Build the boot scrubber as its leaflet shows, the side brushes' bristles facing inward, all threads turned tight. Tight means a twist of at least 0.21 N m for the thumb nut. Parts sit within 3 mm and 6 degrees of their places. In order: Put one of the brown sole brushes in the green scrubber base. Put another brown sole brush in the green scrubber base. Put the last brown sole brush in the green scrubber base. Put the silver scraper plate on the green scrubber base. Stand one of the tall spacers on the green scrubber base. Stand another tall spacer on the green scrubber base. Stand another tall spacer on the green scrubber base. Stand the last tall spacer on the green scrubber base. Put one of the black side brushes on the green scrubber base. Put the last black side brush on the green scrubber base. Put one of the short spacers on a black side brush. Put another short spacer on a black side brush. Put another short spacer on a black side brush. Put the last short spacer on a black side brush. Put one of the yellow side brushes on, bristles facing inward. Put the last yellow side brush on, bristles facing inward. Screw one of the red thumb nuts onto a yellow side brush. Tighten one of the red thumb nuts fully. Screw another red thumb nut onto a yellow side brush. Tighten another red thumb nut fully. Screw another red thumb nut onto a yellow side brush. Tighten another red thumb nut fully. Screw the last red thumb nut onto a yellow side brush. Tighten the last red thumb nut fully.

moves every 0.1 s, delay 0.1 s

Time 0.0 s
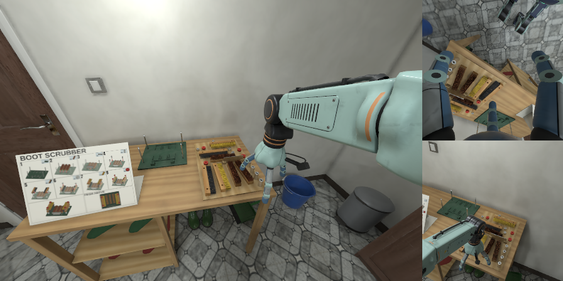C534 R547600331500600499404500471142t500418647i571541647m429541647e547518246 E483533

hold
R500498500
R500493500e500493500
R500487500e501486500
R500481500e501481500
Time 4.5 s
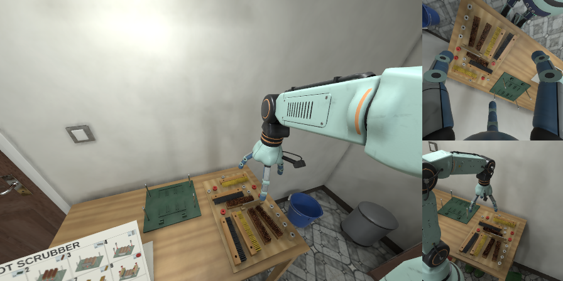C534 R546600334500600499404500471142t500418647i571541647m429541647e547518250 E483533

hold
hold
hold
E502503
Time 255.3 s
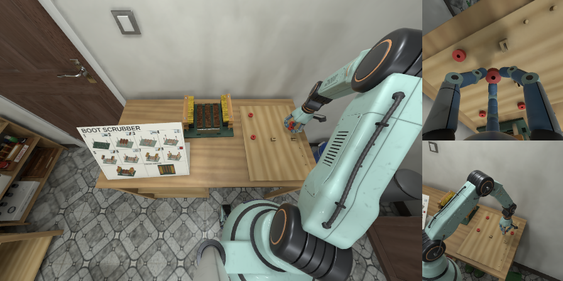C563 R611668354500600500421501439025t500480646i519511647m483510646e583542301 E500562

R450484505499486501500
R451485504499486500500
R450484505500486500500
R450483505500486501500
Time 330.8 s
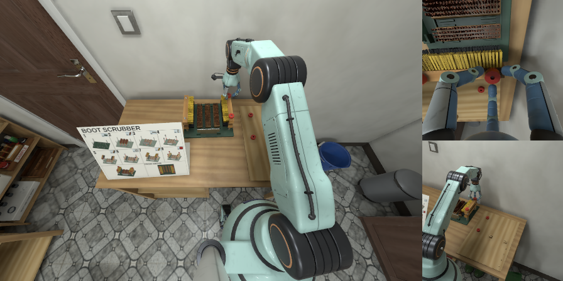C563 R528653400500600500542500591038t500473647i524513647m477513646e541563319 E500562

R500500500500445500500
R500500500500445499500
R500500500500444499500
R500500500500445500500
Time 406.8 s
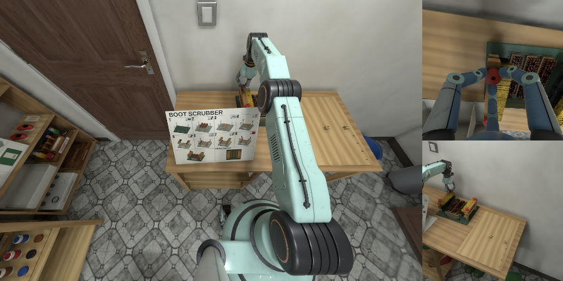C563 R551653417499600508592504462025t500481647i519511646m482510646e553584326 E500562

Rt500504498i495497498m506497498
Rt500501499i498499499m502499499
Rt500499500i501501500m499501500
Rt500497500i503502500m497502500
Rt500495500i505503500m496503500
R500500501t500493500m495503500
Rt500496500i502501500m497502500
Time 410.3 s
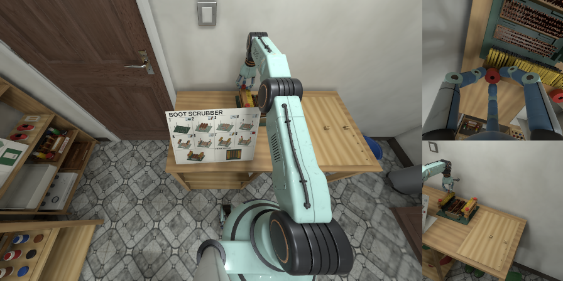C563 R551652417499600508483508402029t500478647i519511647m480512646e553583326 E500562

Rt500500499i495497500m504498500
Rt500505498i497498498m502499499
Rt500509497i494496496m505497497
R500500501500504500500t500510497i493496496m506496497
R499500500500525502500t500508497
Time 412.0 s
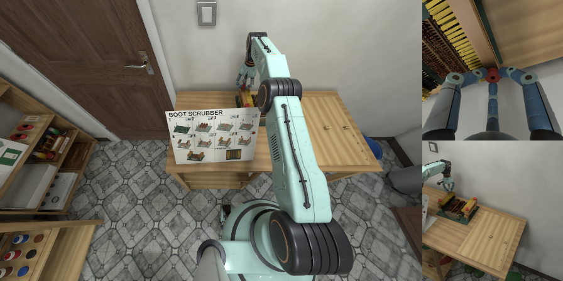C563 R551652417500600508444493583025t500481647i518510647m482511646e553583326 E500562

R499501501500559505500
R500501501500558505500
R500501501500559505500
R500501501500559505500
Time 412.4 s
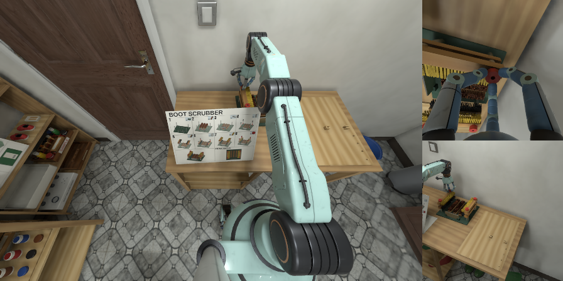C563 R551652417500600508530493595025t500481647i518511647m482511646e552583326 E500562

R500501501501559505500
R500501501501558505500
R501501500500559505500
R501501501500558505500
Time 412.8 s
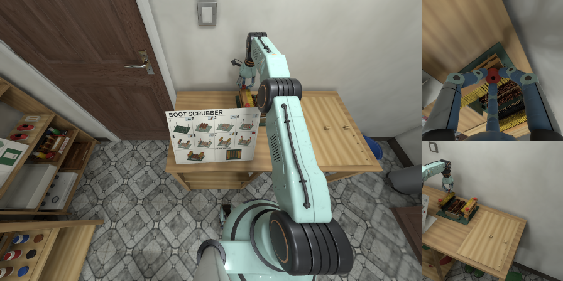C563 R551652417500600508594497535025t500481647i518511647m482511646e552583326 E500562

R500501500500554505500
R500500500500535503500
hold
hold
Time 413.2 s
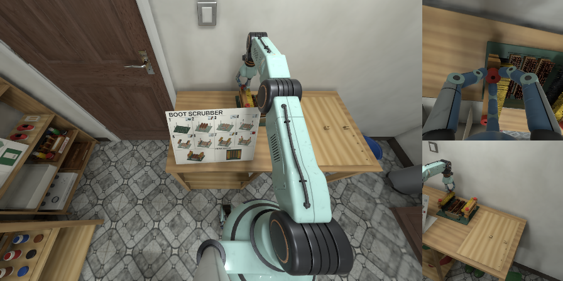C563 R551652417500600508593503463025t500481647i518511647m483511646e553584326 E500562

Rt500505498i492496496m504496499
Rt500503498i495498497m502498499
Rt500501499i498499499m501499499
Rt500499500i501501500m499500500
Rt500497500i503502500m497502500
Rt500495500i504503500m496503500
Rt500493500i505503500m493504501
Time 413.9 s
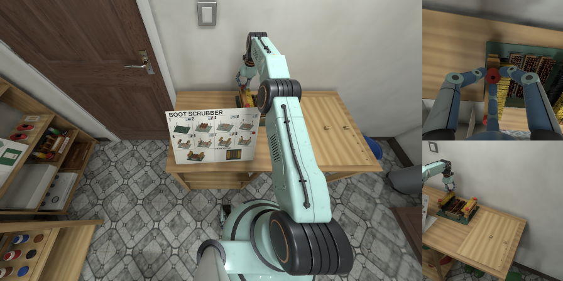C563 R551652417500600508593503462028t500478647i520512647m481511646e553584326 E500562

Rt500496500i503501500m497501501
hold
R500500500500496500500i500500499
R500500500500476498500
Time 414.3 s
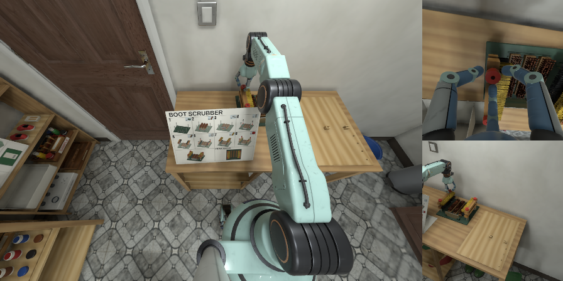C563 R551652417500600508593503462039t500473647i524514647m476514647e553584326 E500562

R500500500500453496500
R500501500500444495500
R500501500500442495500
R500500500500441495500
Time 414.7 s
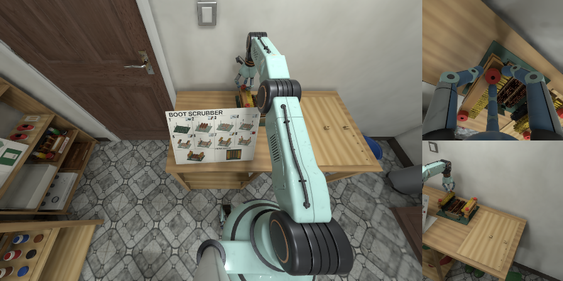C563 R551652417500600508598498520038t500473647i524514646m477513647e553584326 E500562

R500500500500442495500
R500500500500441495500
R500500500500442495500
R500500500500441495500
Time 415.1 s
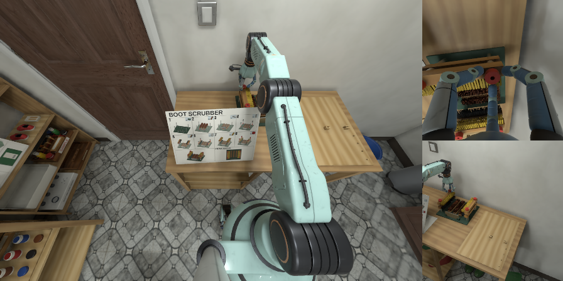C563 R551652417500600508545493589038t500473647i524514646m477513647e552583326 E500562

R500500500500441495500
R500499500500442495500
R500499500500441495500
R500500500500441495500
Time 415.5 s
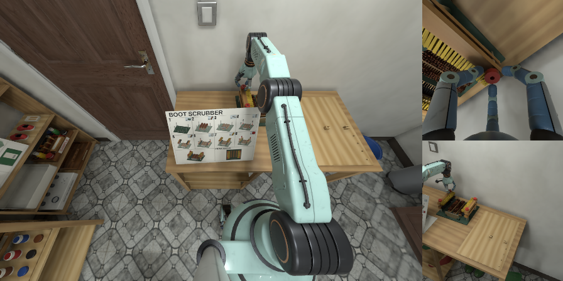C563 R551652417500600508459493591038t500473647i524514646m477513647e552583326 E500562

R500500500500442495500
R500500500500442495500
R500500500500441495500
R500500500500440495500
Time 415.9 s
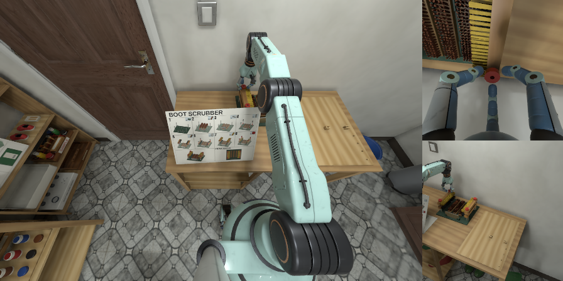C563 R551652417500600508403498525038t500473647i524514646m477513647e553583326 E500562

R500500500500441495500
R500501500500441495500
R500501500500442495500
R500500500501441495500
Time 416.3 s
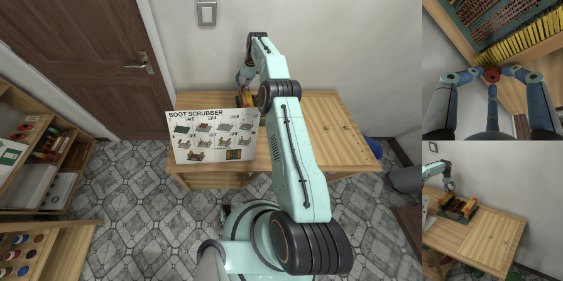C563 R551652417499600508420504440038t500473647i524514646m477513647e553584326 E500562

R500500500501446496500t500506499i496498500m504497500
R500500499500467497500
R500500500500488499500t500506500m504497500
Rt500502500i496498500m505498500
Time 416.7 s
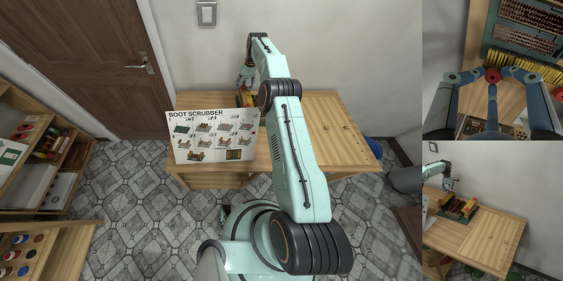C563 R551653417499600508482507402032t500477646i521512646m479512647e553583326 E500562

Rt500499500i496498500m505498500
Ri499499501m501500500
Rt500505498i497498498m504498498
Rt500508497i493496496m507496496
R501500501500504500500
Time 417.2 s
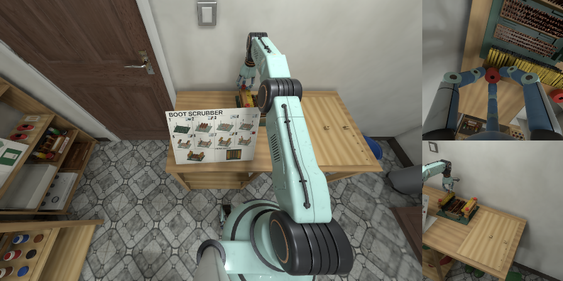C563 R551652417499600508483508402028t500477647i519511647m482510647e553583326 E500562

R501500500500525502500t500506498
R500500500500547504500m507496497
R500499500500557505500
R500499500500558505500i494498498
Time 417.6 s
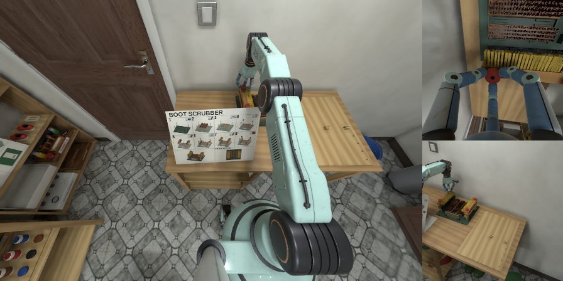C563 R551653417499600508448507415026t500479646i519510646m483510646e553583326 E500562

R500500499499559505500
R500500499499559505500
R500500500500559505500
R500500500500560505500
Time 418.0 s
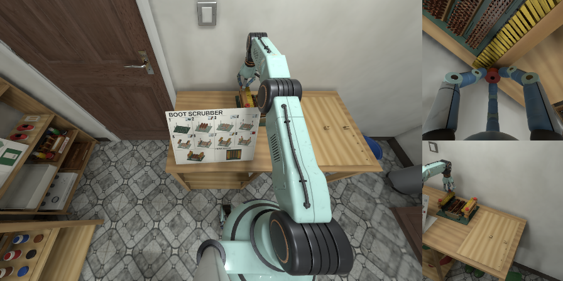C563 R551653417500600508401501486025t500479646i519510646m483511647e553583326 E500562

R500499500500558505500i494499498m507494496
R499500500500559506500
R499500500500558506500
R499500500500559505500
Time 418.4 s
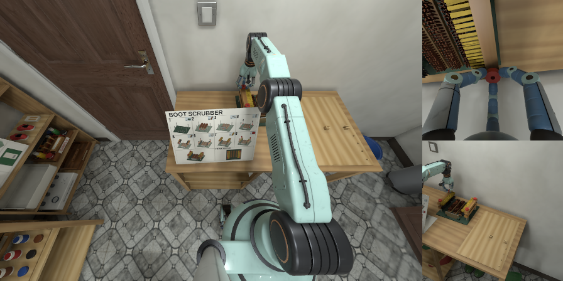C563 R551653417500600508427494568025t500480646i519511646m483511647e553583326 E500562

R499500500500558505500
R499500500500559505500
R500500500500559505500
R500500500500559505500
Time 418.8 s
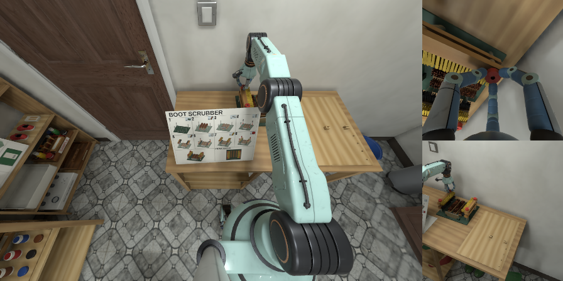C563 R551653417500600508509492599025t500480646i518511646m483511647e552583326 E500562

R499500500500559505500
R499500501500559505500
R500500501501559505500
R500500500501559505500i494498498m506494497
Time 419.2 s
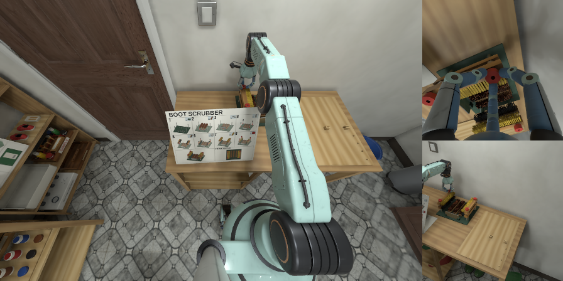C563 R551653417500600507583496556025t500480646i518511646m483511646e552584326 E500562

R500500500500558505500
R500500501500555505500
R500500501500535503500
R500500500500512501500
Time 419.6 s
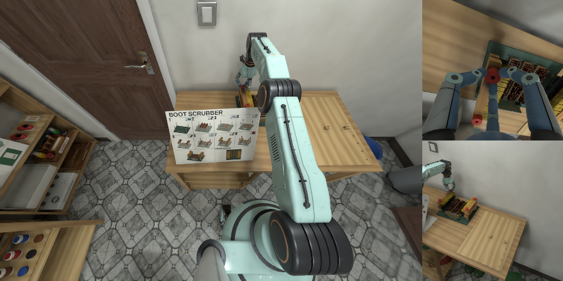C563 R551653417500600508596502472025t500479646i518511646m483511646e553583326 E500562

hold
hold
Rt500504499i496499499m504496498
Rt500501499i499500499m502499499
Rt500499500i501501500m499501500
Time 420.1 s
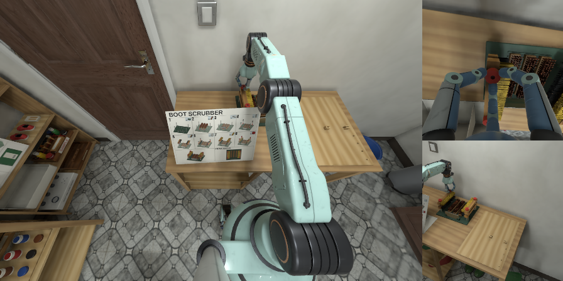C563 R551653417500600508592503462027t500479646i518512646m483511646e553584326 E500562

Rt500497500i503502500m497501500
Rt500495500i504502500m496502500
Rt500496500
Rm497502500
Rm498501500
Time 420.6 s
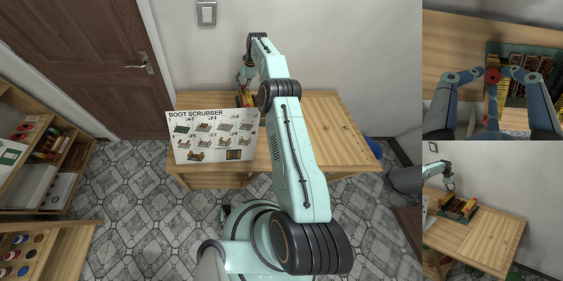C563 R551653417500600508592503462035t500474647i522514646m479513646e553584326 E500562

R500500500500496500500i501500500
R500500500500475498500m499500500
R500500500500453496500
R500500500500444495500
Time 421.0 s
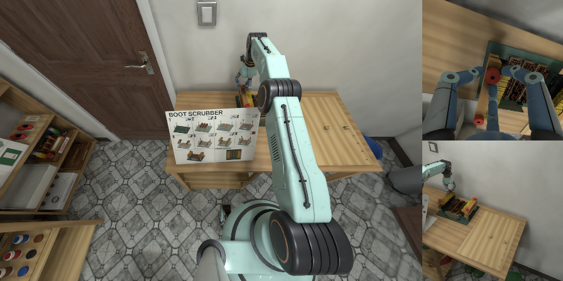C563 R551653417500600508599501487037t500474647i523514646m477514646e553584326 E500562

R500500500500442495500
R500500500500442495500
R500500500500441495500
R500500500500441495500
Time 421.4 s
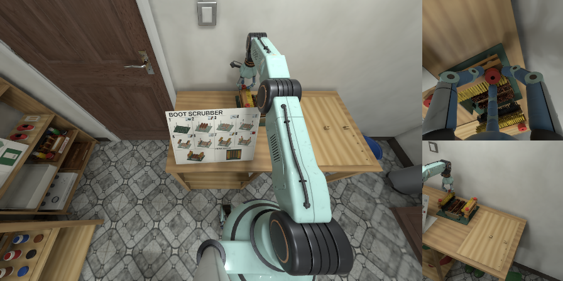C563 R551653417500600508572494569037t500474647i523514646m477514646e552583326 E500562

R500499500500442496500
R500499500500441496500
R500500500500441495500
R500500500501442495500
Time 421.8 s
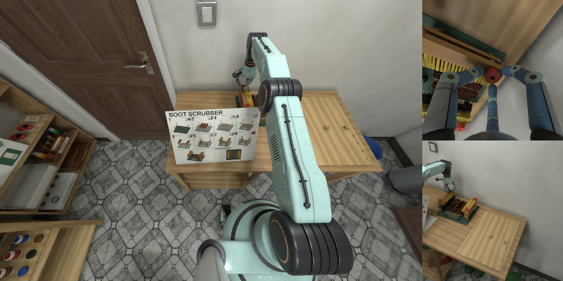C563 R551652417499600508491492599037t500474647i523514646m477514646e553583326 E500562

R500500500501440495500
R500499500500441495500
R500500500500442494500
R500501500500441494500
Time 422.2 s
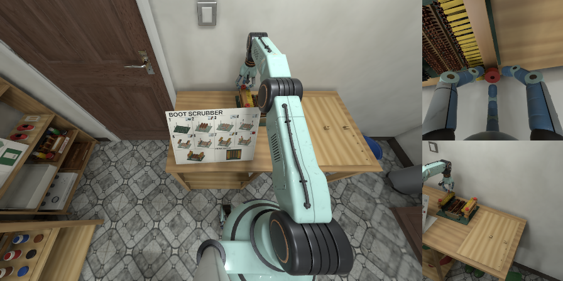C563 R551652417499600508417495555037t500474647i523514646m477514646e553582326 E500562

R500499500500440495500
R500500500500441495500
R500500500500442495500
R500500500500441495500
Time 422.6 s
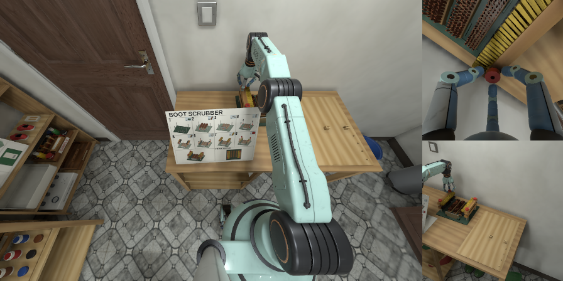C563 R551652417500600508405502469037t500474647i523514646m477514646e553583326 E500562

R500500500500441495500
R500500500501442495500
R500500500501445495500t500505500i496497500m504498500
R500500500500466497500
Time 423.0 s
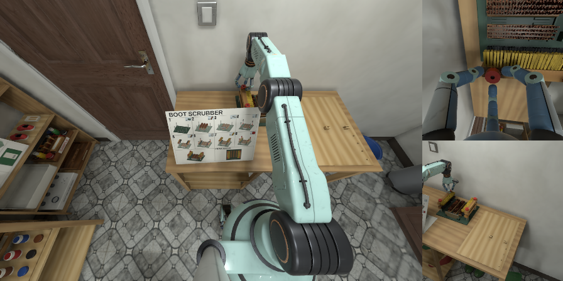C563 R551652417500600508464507407037t500474647i523514646m477513646e553583326 E500562

Rt500505500m504498500
Rt500505500i496498500m504498500
R500500500500500500500t500499500i496498500m504498500
Rt500501500i499500500m500499500
Rt500505498i496497498m504497498
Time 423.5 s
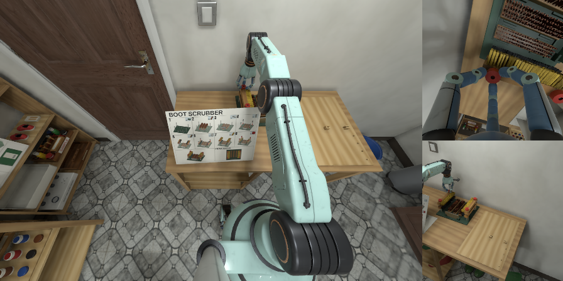C563 R551652417500600508484508402028t500478647i519511647m481511647e553583326 E500562

R500500500t500508497i494496496m506496496
R500500500500504500500m506496497
R500500500500525502500i493496497m506496497
R500500500500547504500
R500500500500557505500
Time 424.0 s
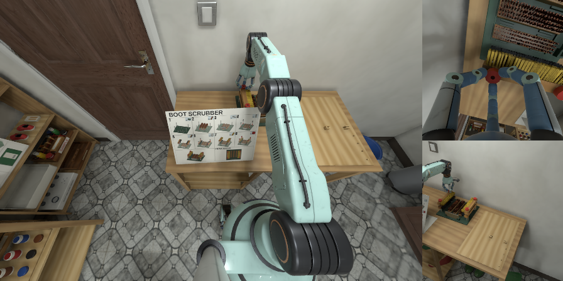C563 R551652417500600508468507406025t500480646i519510646m482511646e553583326 E500562

R500500499500558505500
R500500499500559505500
R499499500500559506500
R499499500500560506500
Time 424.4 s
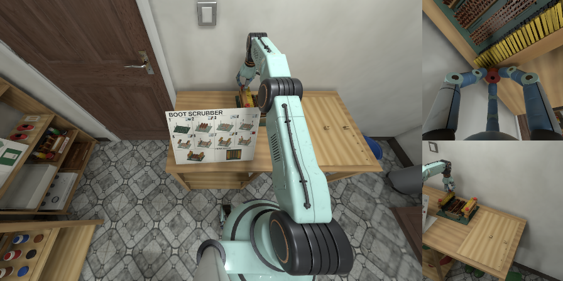C563 R551653417500600508407503464025t500480646i518510646m482511646e553582325 E500562

R500500500500558505500
R499500500499557505500
R499500500500559506500
R500500500500559505500
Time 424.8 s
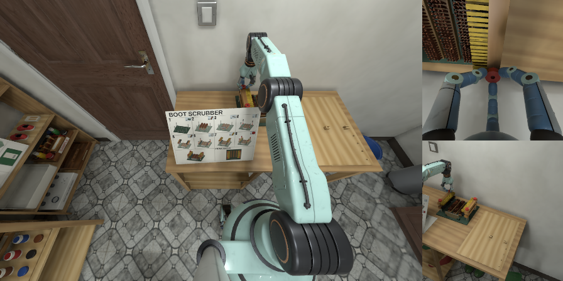C563 R551652417500600508414496550025t500480646i518510646m482511646e553583326 E500562

R500500500500559505500
R499501501500558505500
R499501501500558506500
R500501500500559506500
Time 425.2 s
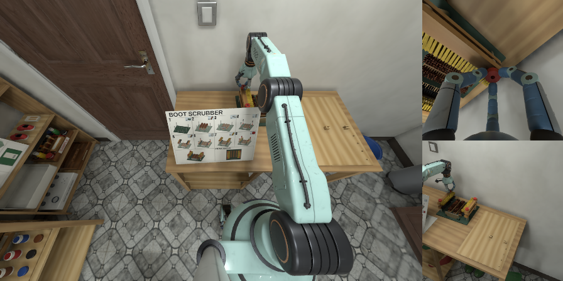C563 R551652417500600508485492599025t500480646i518510646m482511646e552583326 E500562

R500501500500559505500
R500501501500560505500
R500501501500559505500
R500501501500558505500
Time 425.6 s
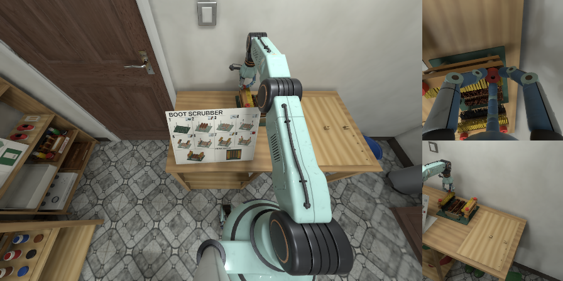C563 R551652417500600508569494572025t500480646i518510646m482511646e553583326 E500562

R500501501500559505500
R500501500500559505500
R500501500500555505500
R500501500500533503500
